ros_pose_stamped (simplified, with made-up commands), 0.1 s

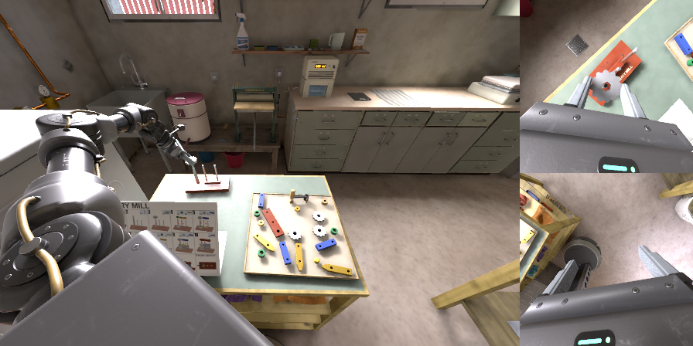R 450 -469 1166, 0 0 -100, 0 -100 0, 110. L 492 721 988, 44 -17 -88, -36 -93 0, 52. Base. Head 35 41. Camera 119 48 1510, 61 43 -66, 57 -82 0
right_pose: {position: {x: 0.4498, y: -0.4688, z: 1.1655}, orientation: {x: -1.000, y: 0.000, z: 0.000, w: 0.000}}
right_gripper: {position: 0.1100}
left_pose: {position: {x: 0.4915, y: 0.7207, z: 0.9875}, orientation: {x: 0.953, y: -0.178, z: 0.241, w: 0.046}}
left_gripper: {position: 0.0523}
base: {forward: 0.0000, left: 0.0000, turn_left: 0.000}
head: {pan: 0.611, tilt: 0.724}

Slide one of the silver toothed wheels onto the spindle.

right_pose: {position: {x: 0.4502, y: -0.4685, z: 1.1655}, orientation: {x: -1.000, y: 0.000, z: 0.000, w: 0.000}}
left_pose: {position: {x: 0.4915, y: 0.7207, z: 0.9649}, orientation: {x: 0.953, y: -0.177, z: 0.242, w: 0.047}}
left_gripper: {position: 0.0423}
